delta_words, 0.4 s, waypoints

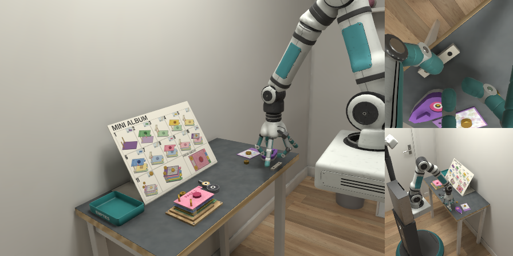R 291 481 1126, 1 100 0, -72 1 70, 30, tips 0 -24 133, 110 -36 132, 14 18 132, -13 19 132, -113 -37 129. Base. Camera 1339, -2 29 96, 100 7 0

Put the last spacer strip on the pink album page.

R right 1 down 36 away 2 ccw 4t500501500i504499496m500501500r500500500l500500500
